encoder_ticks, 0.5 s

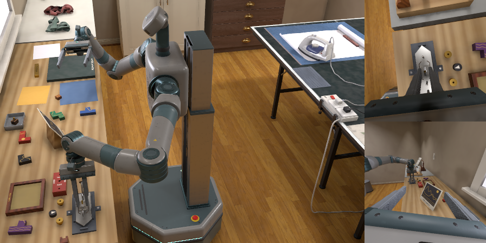R joints 32 42 8 126 -69 79 -12, 490 -197 1082, 23 95 -23, 96 -26 -11, 128. L joints 94 79 -97 121 -104 99 133, 458 531 845, 0 30 -96, 100 3 0, 23. Torso joints 592. Base. Camera 281 1664 2016, -15 -80 -58, -98 18 1
2418,2523,2134,3484,1263,2944,1909,128,3121,2946,942,3422,869,3170,3557,23,592,0,0,2048

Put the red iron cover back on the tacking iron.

2417,2524,2135,3484,1263,2944,1909,128,3123,2945,944,3420,872,3173,3556,37,592,0,0,2048
